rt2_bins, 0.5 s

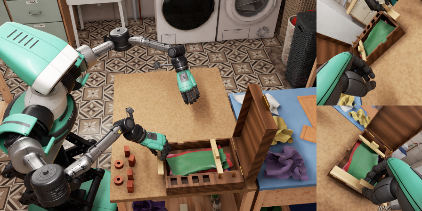R 527 -69 111, 8 1 -100, 96 25 8, 9, tips 15 35 124, 21 59 125, 3 59 125, -13 53 122, -28 55 109. L 607 213 142, 25 2 -97, -29 96 -6, 4, tips 15 -38 125, 21 -56 125, 4 -56 125, -12 -57 121, -27 -59 109. Base. Camera 716 -871 1171, -16 70 -70, 98 18 -4

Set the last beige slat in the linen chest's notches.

0 178 145 130 128 128 128 255 128 128 128 128 128 128 128 128 128 128 128 128 128 128 128 128 128 128 128 128 128 245 128 128 128 128 128 128 128 128 128 128 128 128 128 128 128 128 128 128
